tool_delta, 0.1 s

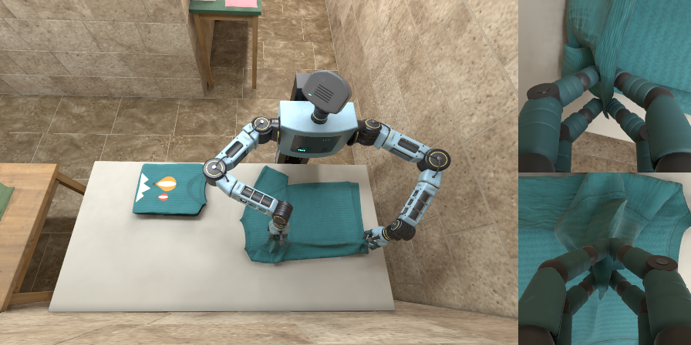R 116 1098 176, 0 97 -23, -100 -2 -8, 0, tips 19 0 130, 19 7 133, -19 9 133, -19 -9 133. L 559 1154 163, -19 98 -5, -27 0 96, 0, tips 19 5 132, 19 -9 132, -19 -8 133, -19 8 133. Base. Camera 1226, 3 91 40, 100 -3 0

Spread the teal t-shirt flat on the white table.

R477499514500501500500t500536467i500449437m500447437r500552437 L496508508500499502500t499459463i500551440m500551438r500449438 B500500500
